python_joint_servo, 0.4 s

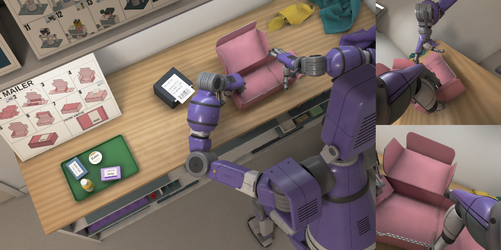R joints 116 51 -85 123 52 -74 87, 528 -104 47, 3 23 -97, 99 -11 0, 96, tips 15 -36 106, 21 130 106, 4 131 108, -13 131 104. L joints 89 36 -39 94 92 -87 -43, 524 97 51, 0 -9 -100, -4 99 -9, 32, tips 15 -24 125, 24 -70 125, 6 -70 125, -10 -40 66. Torso joints 330. Base. Camera 42 575 1367, 32 -18 -93, -47 -89 1
right.servo_j([2.033, 0.893, -1.480, 2.147, 0.905, -1.286, 1.513])
right.gripper.move(0.096)
right.move_thumb(0.015, -0.036, 0.106)
right.move_index(0.021, 0.130, 0.106)
right.move_middle(0.004, 0.131, 0.108)
right.move_ring(-0.013, 0.131, 0.104)
left.servo_j([1.548, 0.628, -0.681, 1.635, 1.609, -1.526, -0.746])
left.gripper.move(0.032)
left.move_thumb(0.015, -0.024, 0.125)
left.move_index(0.024, -0.070, 0.125)
left.move_middle(0.006, -0.070, 0.125)
left.move_ring(-0.010, -0.040, 0.066)
torso.move(0.330)
base.move(0.000, 0.000, 0.000)

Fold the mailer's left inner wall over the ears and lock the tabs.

right.servo_j([2.038, 0.884, -1.473, 2.110, 0.951, -1.276, 1.476])
right.move_index(0.021, 0.128, 0.108)
right.move_ring(-0.013, 0.130, 0.105)
left.servo_j([1.547, 0.628, -0.682, 1.634, 1.608, -1.527, -0.747])
left.gripper.move(0.031)
left.move_thumb(0.015, -0.023, 0.125)
left.move_index(0.023, -0.070, 0.125)
left.move_middle(0.006, -0.069, 0.125)
left.move_ring(-0.010, -0.040, 0.067)
